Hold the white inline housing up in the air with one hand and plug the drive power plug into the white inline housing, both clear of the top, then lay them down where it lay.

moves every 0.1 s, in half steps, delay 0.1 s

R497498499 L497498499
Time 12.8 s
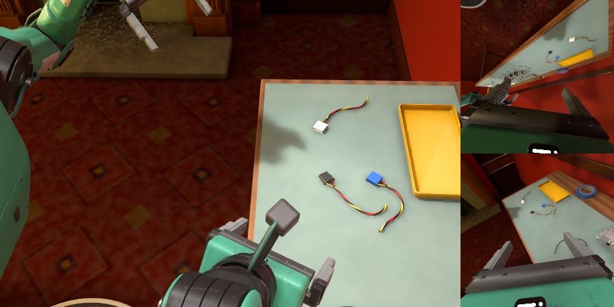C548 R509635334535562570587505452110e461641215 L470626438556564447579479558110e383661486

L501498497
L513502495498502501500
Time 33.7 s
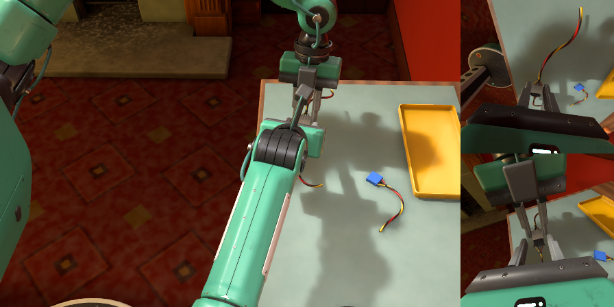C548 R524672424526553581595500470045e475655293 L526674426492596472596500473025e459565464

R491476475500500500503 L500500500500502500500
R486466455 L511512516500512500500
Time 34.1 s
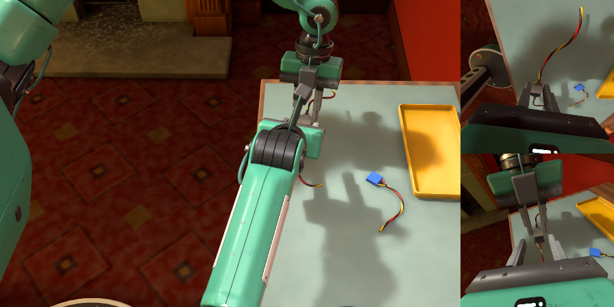C548 R522667417526553581595499469048e476655284 L528676429490596472595500467025e461569465

R476464429 L543546556500536500500
R478472439 L537554550502532499500
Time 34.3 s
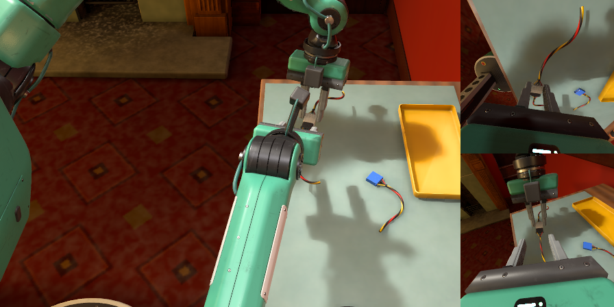C548 R520663410527553581595499469048e477655276 L533681435487595473590500456025e466576465

R482478455 L529560539502526499500
R489486476 L514552522
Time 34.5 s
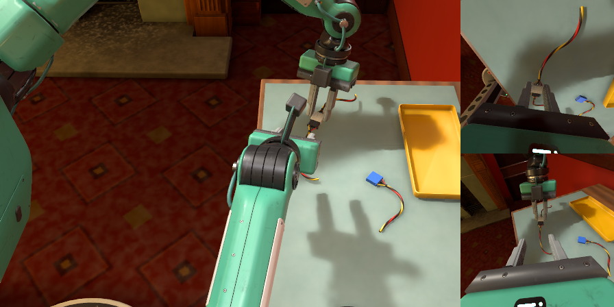C548 R518660404527553581595499469048e477655272 L537687440484595475585500447025e470583463

L504540507
R496498497 L499524498e520512482
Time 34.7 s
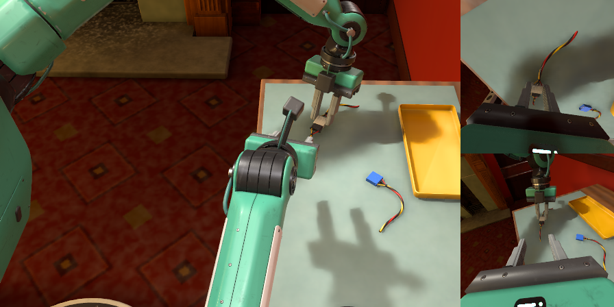C548 R518659402526553581595500469048e477655271 L538692442483595476582500443025e471586463

L496514497e519504480
L499504498e515504485
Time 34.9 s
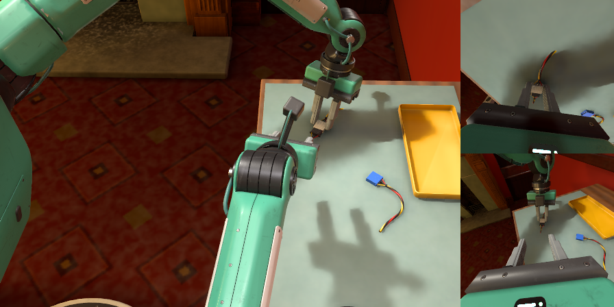C548 R518659402526553581595499469048e477655271 L538695442483595475582500443025e473586461

hold
hold
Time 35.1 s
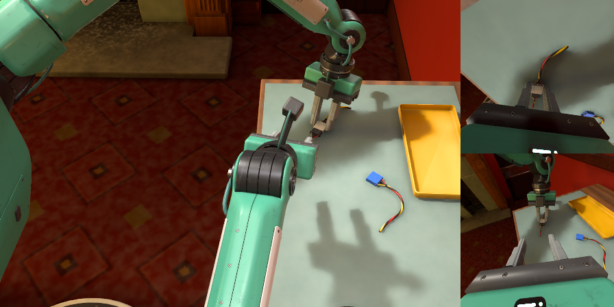C548 R517659402526553581595500469048e477655271 L538695442483596476582500443025e473586461

hold
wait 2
L494490501
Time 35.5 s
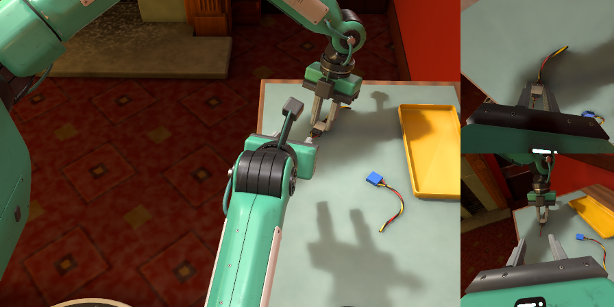C548 R517659402526553581595500469048e477655271 L538695442483595476582500443025e473586460

L489478504
L480470509
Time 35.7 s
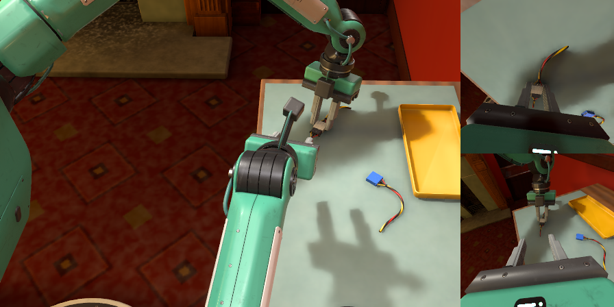C548 R518660402526553581595500469048e477655271 L537694442484596476583500444025e472584461

L470470517
L466474521
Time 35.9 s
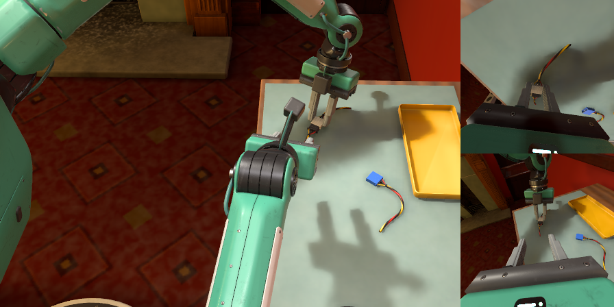C548 R518660402526553581595500469048e477655271 L535691443484596476583499444025e469582463

L464480522
R495496498 L469484518502502503500
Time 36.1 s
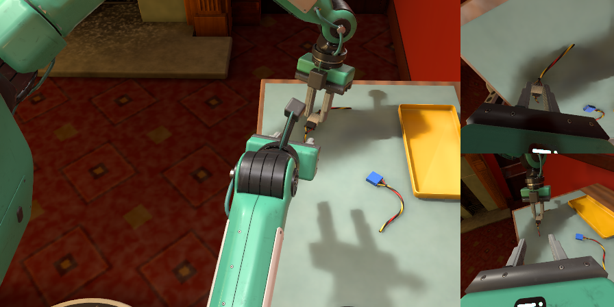C548 R518660402526553581595500469048e477655271 L534690445486596475583497444025e467580466

R491494500 L472484516
hold
